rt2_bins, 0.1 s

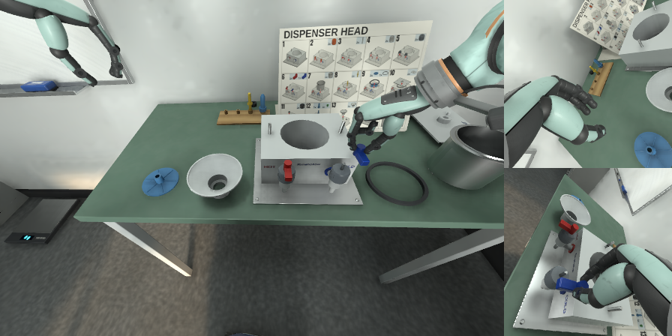R 538 -137 155, 0 -1 -100, 30 95 -1, 4, tips 13 28 104, 13 50 105, 5 37 53. L 529 311 286, 0 0 -100, -91 42 0, 26, tips 12 -20 104, 21 -58 106, 5 -59 106. Base. Camera 257 15 392, 65 14 -75, 15 -99 -5

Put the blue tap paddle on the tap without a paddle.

0 124 133 126 127 128 126 255 128 128 128 128 128 128 128 128 128 128 128 128 128 128 128 172 128 128 128 128 128 128 128 128 128 128 128 128
